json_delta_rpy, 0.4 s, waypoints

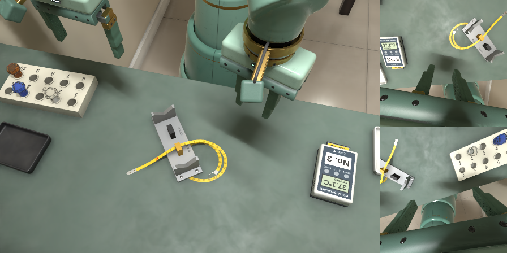R 387 -139 171, 0 0 -100, 0 -100 0, 110. L 403 172 158, 4 -1 -100, -20 -98 1, 36. Camera 688 206 586, -43 -23 -87, -38 92 -6

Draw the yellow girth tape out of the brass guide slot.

{"right": {"position": {"x": 0.2, "y": -0.1, "z": -0.1}}, "left": {"position": {"x": 40.3, "y": -99.7, "z": -79.0}, "rotation": {"roll": -1.2, "pitch": -6.7, "yaw": -28.4}}}
